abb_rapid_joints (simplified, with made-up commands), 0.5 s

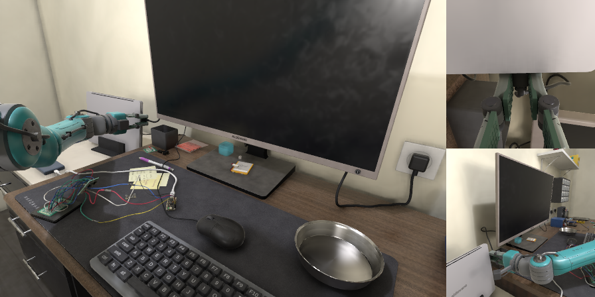R joints -49 46 34 -90 -49 4, 1015 546 92, 99 -1 -12, 12 5 99, 15. Camera 437 -256 387, 74 54 -39, 60 -80 3
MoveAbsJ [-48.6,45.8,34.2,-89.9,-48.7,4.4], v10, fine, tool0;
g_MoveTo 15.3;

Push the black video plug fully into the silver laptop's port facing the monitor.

MoveAbsJ [-48.4,44.3,38.0,-87.3,-48.0,2.3], v40, fine, tool0;
g_MoveTo 0.5;
